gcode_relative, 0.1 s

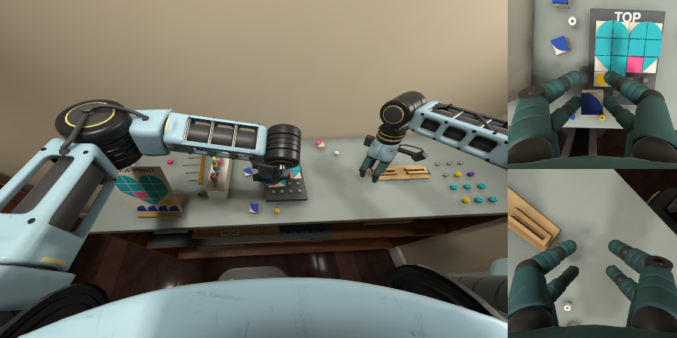R 416 -412 89, -19 -16 -97, -65 76 0, 36, tips 19 -26 131, 19 26 131, -19 26 131, -19 -26 131. L 411 -69 114, 34 1 -94, 1 -100 0, 26, tips 19 21 131, 19 -21 131, -19 -21 131, -19 21 131. Base. Head -3 56. Camera 125 -6 572, 55 -3 -83, -5 -100 0

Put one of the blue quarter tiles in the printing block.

T2 G91 G1 X-1.4 Y-2.2 Z-5.5 A0.0 B0.0 C0.0 S25.8
